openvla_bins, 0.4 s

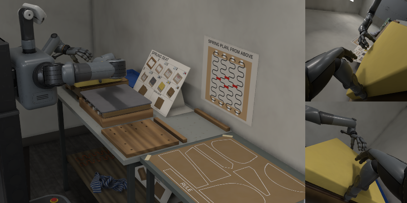R -334 -168 2600, -19 69 70, -37 -71 60, 96, tips 15 -19 120, 28 100 125, 6 100 125, -13 40 66. L -437 -250 2768, 68 72 17, -57 37 73, 96, tips 13 18 120, 28 -100 125, 6 -100 125, -17 -100 121. Base. Camera 960, 1 -93 -38

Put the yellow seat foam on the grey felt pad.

160 149 77 128 128 128 216 129 136 128 128 128 128 128 128 128 128 128 128 161 149 77 128 128 128 211 130 120 128 128 128 128 128 128 128 128 128 128 128 128 128
